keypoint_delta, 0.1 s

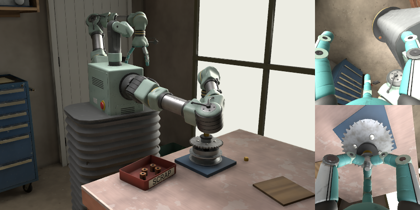R 218 471 1331, 0 100 0, 32 0 95, 14, tips 0 -15 132, 13 8 132, -13 7 132. L -100 238 1856, 0 100 0, 51 0 -86, 142, tips 0 82 147, 71 -41 147, -71 -41 147. Base. Camera 636, 0 26 97, 100 0 0

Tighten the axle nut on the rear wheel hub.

R500499499505500512496500487t500504498i494495496m506497496 L500500500 B500500500
